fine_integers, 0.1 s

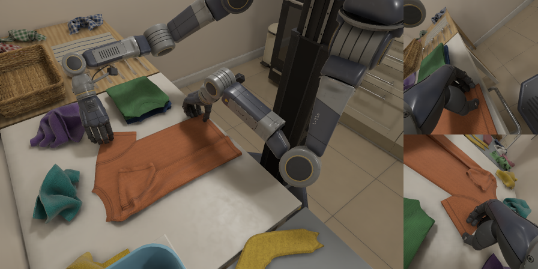R 586 -226 796, 0 0 -100, 9 100 0, 23, tips 15 28 124, 21 66 125, 4 66 125, -13 67 121, -28 69 109. L 274 -125 796, 0 0 -100, 0 100 0, 24, tips 15 -27 124, 21 -67 125, 4 -66 125, -13 -67 122, -27 -69 109. Base. Camera 673 458 1415, -40 -58 -71, -82 57 0
58591,-22626,79565,-1369,-31347,-27,2323,1516,2751,12385,2088,6554,12526,417,6593,12507,-1251,6668,12139,-2751,6912,10888,27372,-12521,79553,67,-31397,-53,2444,1455,-2703,12406,2117,-6655,12549,405,-6639,12494,-1262,-6675,12193,-2747,-6906,10880,0,0,0

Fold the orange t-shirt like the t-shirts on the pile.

58616,-22671,79349,-1385,-31334,5,2333,1516,2751,12485,2087,6582,12536,405,6586,12500,-1250,6728,12132,-2746,6930,10889,27364,-12486,79428,70,-31388,-74,2492,1480,-2708,12410,2098,-6728,12466,418,-6689,12481,-1260,-6681,12190,-2741,-6912,10877,-13,11,-1
